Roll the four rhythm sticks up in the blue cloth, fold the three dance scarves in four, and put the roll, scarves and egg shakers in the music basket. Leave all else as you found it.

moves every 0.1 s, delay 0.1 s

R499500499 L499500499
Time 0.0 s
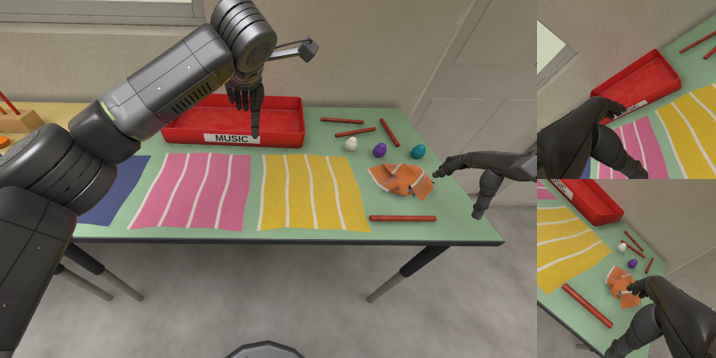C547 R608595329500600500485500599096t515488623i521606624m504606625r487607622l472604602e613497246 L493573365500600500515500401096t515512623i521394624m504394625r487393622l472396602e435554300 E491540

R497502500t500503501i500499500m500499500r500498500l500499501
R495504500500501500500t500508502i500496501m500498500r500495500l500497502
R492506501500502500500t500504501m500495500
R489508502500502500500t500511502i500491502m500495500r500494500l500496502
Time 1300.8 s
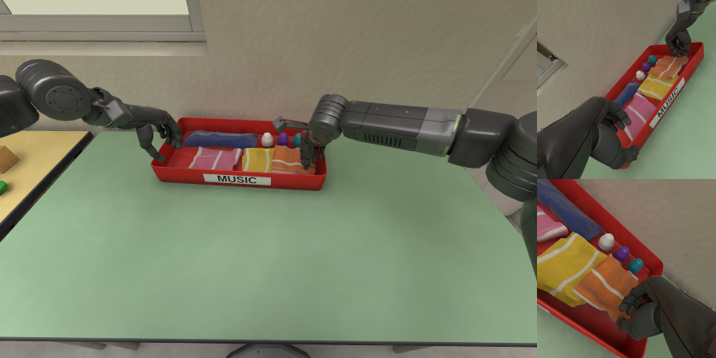C547 R529616371499599489502511599007t515535625i521557626m504558626r487557622l472559609e590549303 L441587352508600502453505412035t515478624i521428625m504428625r487427622l473425609e377540269 E500540

R500519498500499500500t500502500i500499500m500498500
R500515499
R500513499
R501511500
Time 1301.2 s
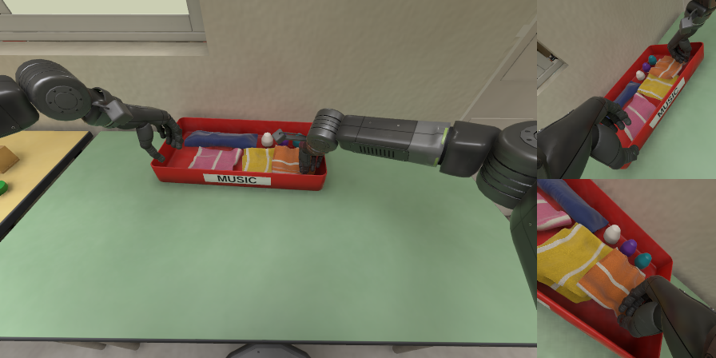C547 R528623370500599489501511599002t515538625i521555626m504555626r487556622l472558609e589554303 L441587352508600502453505412035t515478624i521428625m504428625r487427622l473425609e377540269 E500540

R501509499
R501506499i500501500
R500504499
hold
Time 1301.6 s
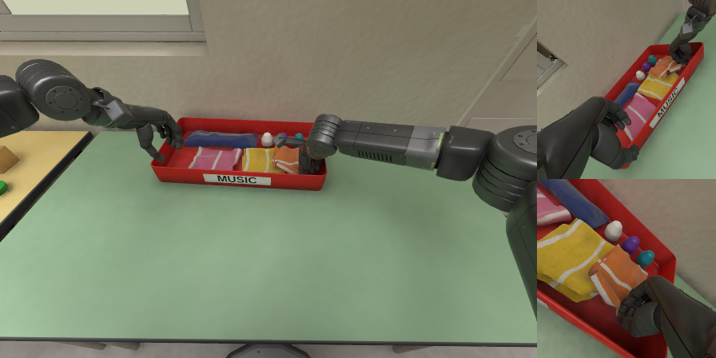C547 R529626371500599489501511599002t515538625i521554625m504555625r487556622l472558609e589555303 L441587352508600502453505412035t515478624i521428625m504428625r487427622l473425609e377540269 E500540

Ri500502500m500501500
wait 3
R500499499i501502501
R500497499m500502501
R500495499500499500500
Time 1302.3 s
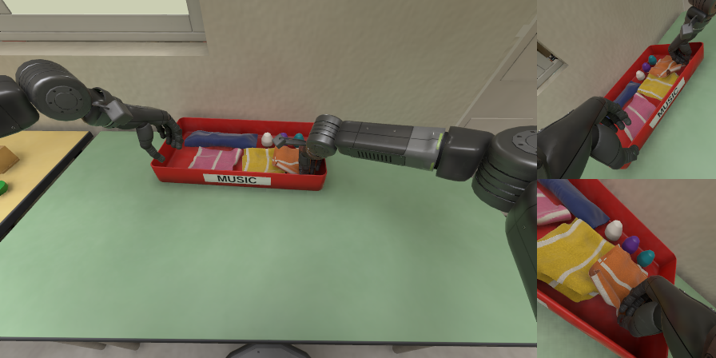C547 R529626371500599489501511599002t515538625i521555625m504555625r487556622l472558609e589556303 L441587352508600502453505412035t515478624i521428625m504428625r487427622l473425609e377540269 E500540

R500493499m500501500
R500491499m500499500
R500489499i499499500e500491500
R500487499m500499500
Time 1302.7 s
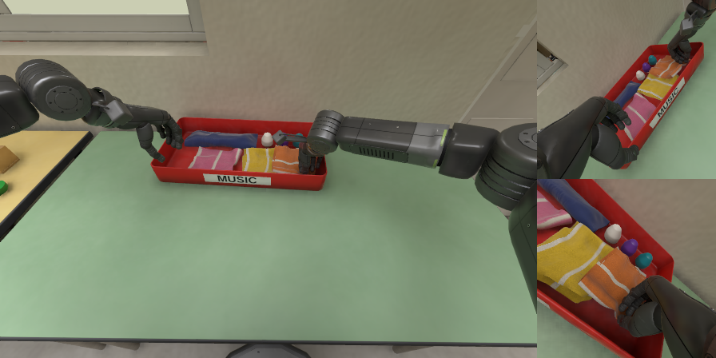C547 R528623370500599489500511599003t515538625i522556626m504556626r487556622l472558609e590554303 L441587352508600502453505412035t515478624i521428625m504428625r487427622l473425609e377540269 E500540

R500485499
R499484499
R496482501
R493481502
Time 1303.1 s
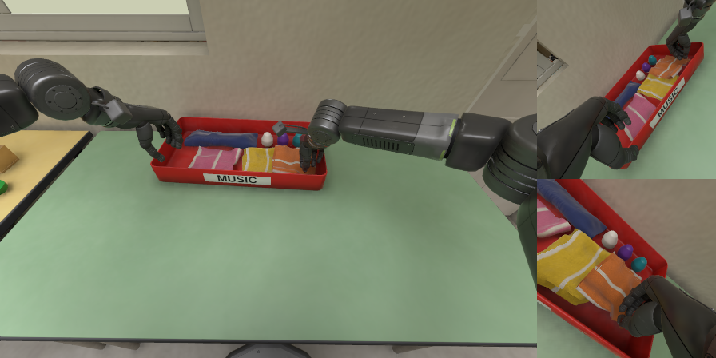C547 R528617370500599489500511599002t515538625i521555626m504555626r487556622l472558609e590551303 L441587352508600502453505412035t515478624i521428625m504428625r487427622l473425609e377540269 E500540

R492484501
R494488501
R497493501
hold
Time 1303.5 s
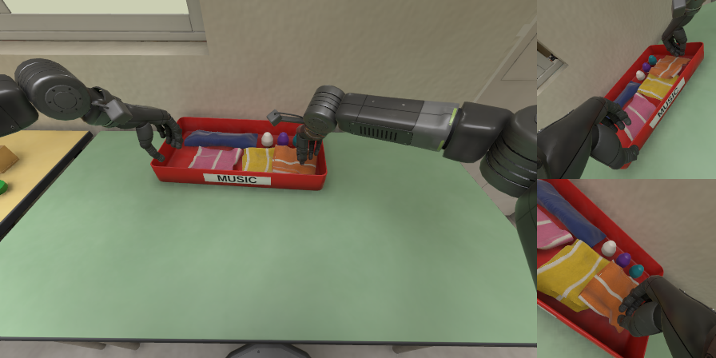C547 R525610372500599489500511599002t515538625i521555626m504555626r487556622l472558609e588548304 L441587352508600502453505412035t515478624i521428625m504428625r487427622l473425609e377540269 E500540

R500500499
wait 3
R493503498
R485505498501500499500
R479508498e481500507
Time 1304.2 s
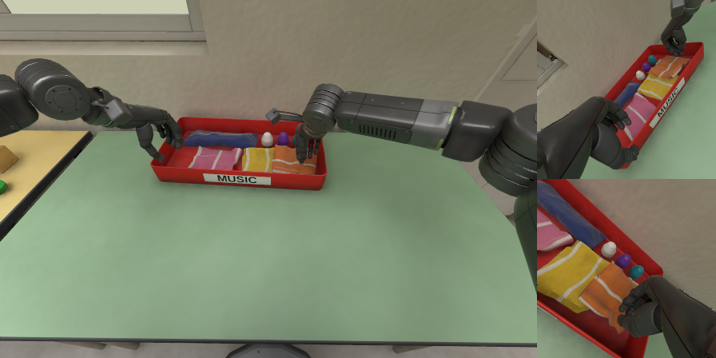C547 R524611371500599489500511599002t515538625i521555626m504555626r487556622l472558609e587548304 L441587352508600502453505412035t515478624i521428625m504428625r487427622l473425609e377540269 E500540

R478509498
R482510498
R486513497
R490515498
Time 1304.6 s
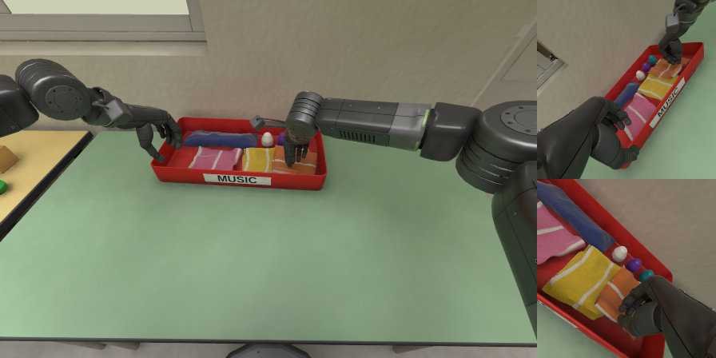C547 R516614371501599490500510599002t515538625i521555626m504555626r487556622l472558609e580549306 L441587352508600502453505412035t515478624i521428625m504428625r487427622l473425609e377540269 E500540

R493516498
R496514498
R499513498
R500511499
